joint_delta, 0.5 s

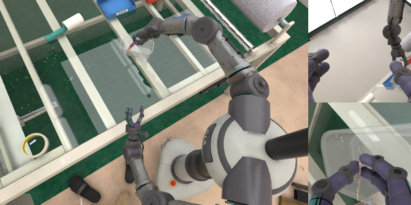R joints 103 52 30 55 126 24 -8, 455 -458 71, 53 -16 -83, -84 -2 -53, 0, tips 0 -5 96, 8 5 97, -8 4 97. L joints 51 9 89 59 38 -63 -121, 358 -94 147, 14 -81 56, -49 -55 -67, 60, tips 0 36 96, 8 -35 97, -8 -35 97. Torso joints 303. Camera 292 144 813, 1 -39 -92, -97 -22 8

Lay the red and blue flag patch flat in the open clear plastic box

R424472526432529584462500t500509496i500494498m500492496 L500500500500500500500501t500500500i500500500m500500500
